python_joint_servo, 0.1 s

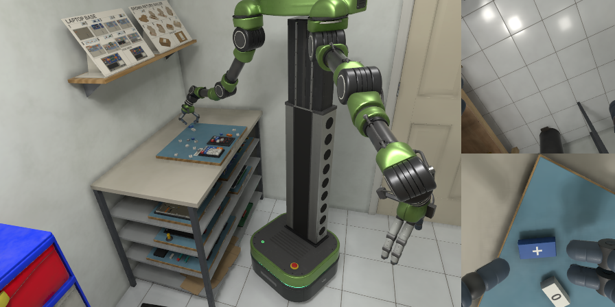R joints 89 32 50 38 -64 109, 153 -820 45, 0 0 -100, -87 50 0, 45, tips 0 -32 130, 12 30 130, -12 31 131. L joints 50 78 3 -31 -107 -52, 468 759 296, 0 0 -100, -100 0 0, 126, tips 0 75 145, 12 -74 147, -12 -74 147. Torso joints 771. Base. Camera 1117 954 906, -51 -70 -49, -77 63 -10
right.servo_j([1.554, 0.556, 0.873, 0.664, -1.120, 1.905])
right.gripper.move(0.045)
right.move_thumb(0.000, -0.032, 0.130)
right.move_index(0.012, 0.030, 0.130)
right.move_middle(-0.012, 0.031, 0.131)
left.servo_j([0.867, 1.357, 0.056, -0.538, -1.870, -0.908])
left.gripper.move(0.126)
left.move_thumb(0.000, 0.075, 0.145)
left.move_index(0.012, -0.074, 0.147)
left.move_middle(-0.012, -0.074, 0.147)
torso.move(0.771)
base.move(0.000, 0.000, 0.000)

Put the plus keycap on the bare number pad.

right.servo_j([1.554, 0.574, 0.801, 0.681, -1.079, 1.868])
right.gripper.move(0.046)
right.move_thumb(0.000, -0.032, 0.129)
right.move_index(0.012, 0.031, 0.130)
left.servo_j([0.867, 1.358, 0.054, -0.538, -1.870, -0.907])
